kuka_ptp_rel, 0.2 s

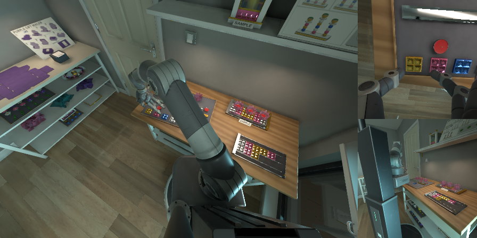R joints -38 52 0 76 -16 61 132, 584 403 78, -1 0 -100, -37 -93 1, 57, tips 0 -41 176, 30 125 157, 0 40 178, -30 125 157. Torso joints 770. Camera 10 157 824, 53 0 -85, 1 -100 0

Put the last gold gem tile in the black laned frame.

PTP_REL {A1 -0.47, A2 1.76, A3 -0.08, A4 -2.12, A5 -0.02, A6 0.44, A7 0.21}
GRIP(57.9)
